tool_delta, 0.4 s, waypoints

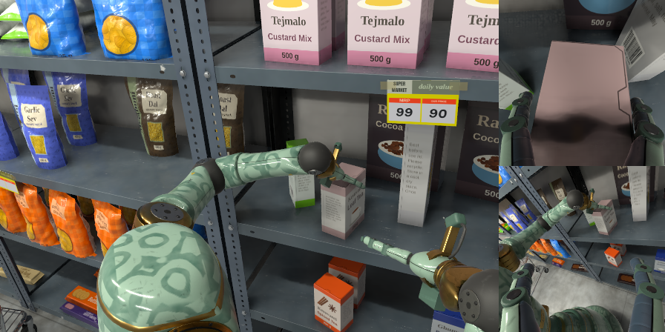R 160 393 441, -21 35 91, 92 37 7, 83, tips 0 -50 96, 0 49 97. L 165 565 882, 44 71 56, 78 0 -62, 83, tips 0 50 96, 0 -50 97. Camera 697, -5 49 87, 99 10 0

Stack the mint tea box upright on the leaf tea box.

R500500500500500500500 L501500486t500499500i500500500
